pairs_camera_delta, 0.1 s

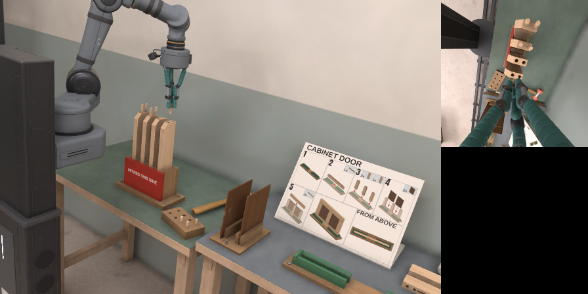R -178 -154 1509, -12 93 34, -35 -36 87, 8. Base. Camera 1503, 12 -93 -34

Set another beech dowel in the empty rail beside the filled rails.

position x=-22 y=-9 z=+33 rotation rx=+0.7 ry=-2.1 rz=-0.7 grip=-8 | base forward=+0 left=+0 turn_left=+0.0
